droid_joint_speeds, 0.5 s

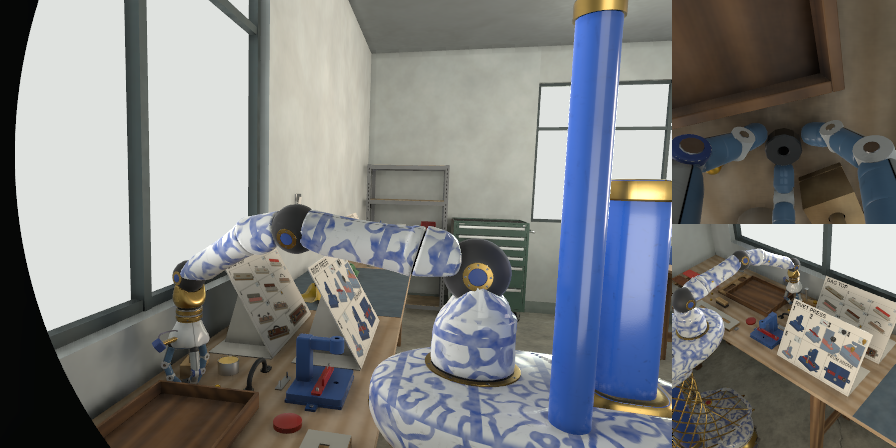R joints 0 75 -21 48 24 60 22, 687 -83 18, 2 1 -100, 77 -63 1, 33, tips 0 -24 147, 21 13 147, -21 12 147. Torso joints 583. Base. Camera 103 764 485, 26 -96 -9, -96 -27 2

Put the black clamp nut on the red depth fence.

[0.00, 0.00, 0.00, 0.00, 0.00, 0.00, 0.00, 0.93, 0.000, 0.027, -0.010, -0.033, -0.019, -0.017, 0.033, -0.018, -0.017, 0.000, 0.000, 0.000, 0.000]
